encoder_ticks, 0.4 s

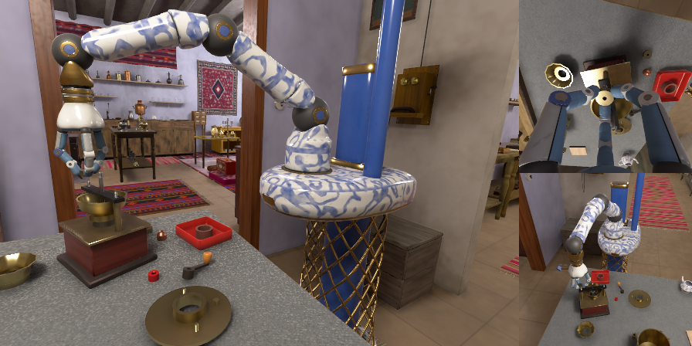R joints 10 50 1 59 0 71 -169, 650 -91 996, -1 2 -100, -94 34 2, 20, tips 0 -18 146, 15 8 145, -16 9 146. Torso joints 573. Base. Camera 641 644 1140, -52 -83 -22, -85 53 4
2157,2622,2059,2722,2050,2856,126,20,0,-18,146,15,8,145,-16,9,146,573,0,0,2048

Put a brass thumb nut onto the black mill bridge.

2157,2626,2060,2737,2049,2838,127,5,0,-1,138,-1,-3,136,-1,-3,136,573,0,0,2048
